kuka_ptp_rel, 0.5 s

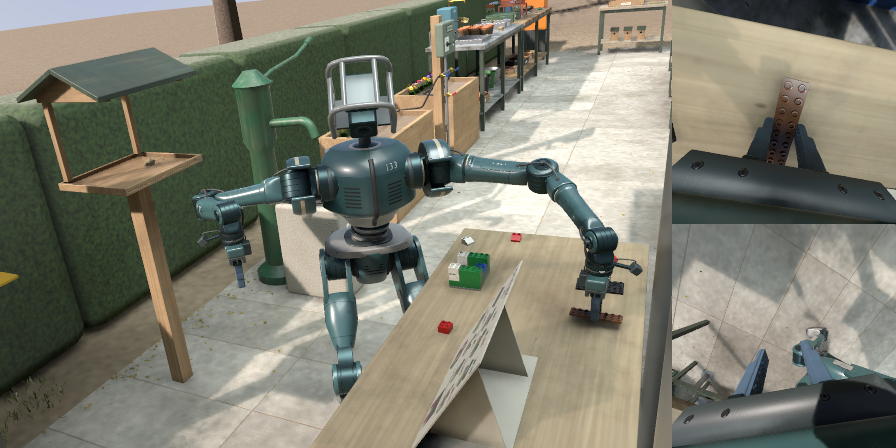R joints 117 114 -107 135 -92 102 -76, 235 -425 136, 1 0 -100, -99 -14 -1, 46. L joints 90 57 -111 58 -79 73 -128, 518 508 35, -1 0 -100, 81 -59 -1, 31. Torso joints 299. Base. Camera 1827 -236 917, -92 6 -38, 11 99 -10

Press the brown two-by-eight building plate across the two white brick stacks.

L: PTP_REL {A1 9.89, A2 8.87, A3 -2.98, A4 33.68, A5 -6.90, A6 2.52, A7 40.19}
L: GRIP(0.0)
